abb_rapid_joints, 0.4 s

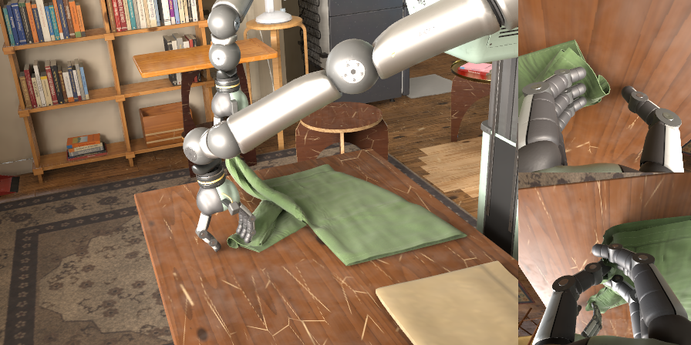R joints 104 44 -133 99 -55 4 -38, 518 -310 911, 0 0 -100, -100 -1 0, 0, tips 0 0 140, 23 -6 140, 0 16 148, -23 -3 141. L joints 59 -18 -16 8 -33 -73 -117, 605 -38 802, -15 -2 -99, 98 15 -16, 48, tips 0 33 144, 23 -33 147, 0 -33 147, -23 -33 147. Torso joints 823. Base. Camera 824 1177 1509, -22 -89 -41, -96 27 -8
T_ROB_R: MoveAbsJ [103.5,44.2,-133.0,98.9,-55.4,4.2,-38.1], vmax, fine, tool0;
T_ROB_R: g_MoveTo 0.0;
T_ROB_R: Set_thumb [0.0,0.3,140.3];
T_ROB_R: Set_index [23.0,-5.7,139.9];
T_ROB_R: Set_middle [0.0,16.3,148.0];
T_ROB_R: Set_ring [-23.0,-3.4,141.3];
T_ROB_L: MoveAbsJ [58.7,-18.1,-15.6,7.9,-32.6,-73.2,-117.2], vmax, fine, tool0;
T_ROB_L: g_MoveTo 48.1;
T_ROB_L: Set_thumb [0.0,32.6,144.1];
T_ROB_L: Set_index [23.0,-32.8,146.9];
T_ROB_L: Set_middle [0.0,-33.2,146.5];
T_ROB_L: Set_ring [-23.0,-33.0,146.8];
Set_torso [823.1];
Set_base [0.0,0.0,0.0];

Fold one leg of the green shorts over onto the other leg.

T_ROB_R: MoveAbsJ [103.9,44.3,-132.9,99.2,-55.6,4.3,-38.0], vmax, fine, tool0;
T_ROB_R: Set_thumb [0.0,17.4,128.4];
T_ROB_R: Set_index [23.0,-6.1,139.7];
T_ROB_R: Set_middle [0.0,-7.1,138.7];
T_ROB_R: Set_ring [-23.0,-6.0,140.0];
T_ROB_L: MoveAbsJ [55.8,-17.4,-15.4,13.1,-36.2,-76.3,-113.7], vmax, fine, tool0;
T_ROB_L: g_MoveTo 33.7;
T_ROB_L: Set_thumb [0.0,25.5,143.2];
T_ROB_L: Set_index [23.0,-27.7,145.9];
T_ROB_L: Set_middle [0.0,-27.8,145.6];
T_ROB_L: Set_ring [-23.0,-28.0,145.8];
Set_torso [820.9];
Set_base [-0.2,-0.1,0.0];
